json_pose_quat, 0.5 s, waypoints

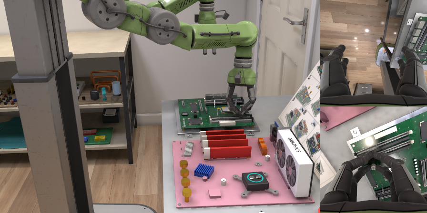R 533 0 40, -5 -17 -98, -96 27 0, 0, tips 18 -8 146, 18 6 146, -18 11 147, -18 -13 147. L 435 357 168, 0 0 -100, 13 -99 0, 126, tips 18 74 147, 18 -74 147, -18 -74 147, -18 74 147. Base. Camera 368 -1186 588, -8 91 -41, 100 7 -4
{"right": {"position": [0.533, 0.000, 0.040], "rotation": [0.071, 0.600, -0.795, 0.054], "gripper": 0.000, "thumb": [0.018, -0.008, 0.146], "index": [0.018, 0.006, 0.146], "middle": [-0.018, 0.011, 0.147], "ring": [-0.018, -0.013, 0.147]}, "left": {"position": [0.435, 0.357, 0.168], "rotation": [0.001, 0.998, 0.066, -0.002], "gripper": 0.126, "thumb": [0.018, 0.074, 0.147], "index": [0.018, -0.074, 0.147], "middle": [-0.018, -0.074, 0.147], "ring": [-0.018, 0.074, 0.147]}, "base": [0.000, 0.000, 0.000]}

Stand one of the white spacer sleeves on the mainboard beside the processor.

{"right": {"position": [0.533, 0.001, 0.034], "rotation": [0.069, 0.601, -0.795, 0.054], "thumb": [0.018, -0.006, 0.145], "index": [0.018, 0.002, 0.144], "middle": [-0.018, 0.004, 0.144], "ring": [-0.018, -0.006, 0.144]}, "left": {"position": [0.435, 0.356, 0.168], "rotation": [0.000, 0.998, 0.066, -0.002]}}
